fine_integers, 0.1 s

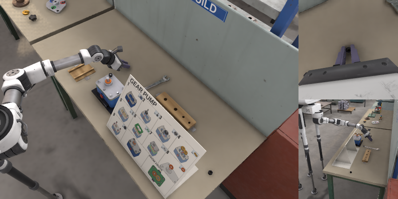R 874 257 16, 70 -13 -70, -17 -99 1, 16. Base. Camera 372 -506 998, 38 42 -82, 77 -63 3
87442,25680,1615,28221,-2291,11773,1608,0,0,0

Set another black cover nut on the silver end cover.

87444,25679,2316,28235,-2297,11759,1138,5,-4,0
